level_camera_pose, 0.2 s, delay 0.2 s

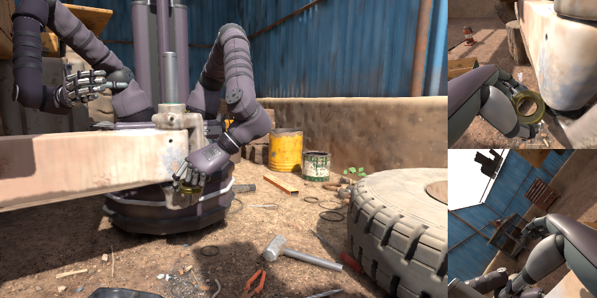R -276 -44 722, 99 -9 -4, -5 -11 -99, 114, tips 15 -24 137, 21 109 141, 4 109 141, -13 110 136, -28 111 118. L -94 235 750, -36 84 41, 75 0 66, 43, tips 14 -2 140, 14 -84 140, 7 -38 66, -9 -36 57, -23 -36 52. Camera 554, 0 18 98, 100 1 0
R431489431599491496495489401114t500500500i500500500m500500500r500500500l500500500 L476559438464584541575500566043t500500500i500500500m500500500r500500500l500500500

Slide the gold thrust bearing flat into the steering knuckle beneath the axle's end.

R431489431600491496495489401114 L476558439470588536575499566028t503464495i504537490r500501500
